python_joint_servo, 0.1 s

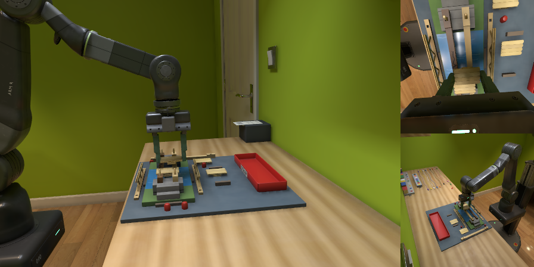R joints -5 26 86 0 68 -85, 523 -26 933, 0 0 -100, 100 0 0, 56. Torso joints 348. Base. Camera 529 -765 1148, 10 97 -21, 99 -11 -4
arm.servo_j([-0.085, 0.451, 1.502, 0.000, 1.184, -1.482])
arm.gripper.move(0.056)
torso.move(0.348)
base.move(0.000, 0.000, 0.000)

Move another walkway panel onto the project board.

arm.servo_j([-0.077, 0.532, 1.378, 0.001, 1.226, -1.490])
arm.gripper.move(0.046)
